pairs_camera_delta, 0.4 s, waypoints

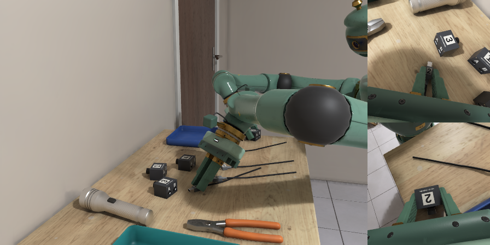R 241 40 1106, 48 87 -12, -58 22 -78, 45. L 38 144 754, -53 85 -7, -47 -22 86, 14. Camera 1153, -3 -97 -26

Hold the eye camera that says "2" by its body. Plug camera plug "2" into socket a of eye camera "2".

R: position x=-1 y=-26 z=-18 rotation rx=+0.0 ry=-0.6 rz=+0.0 grip=-10 | L: position x=-11 y=-4 z=-79 rotation rx=+0.2 ry=+0.1 rz=+0.1 grip=-14
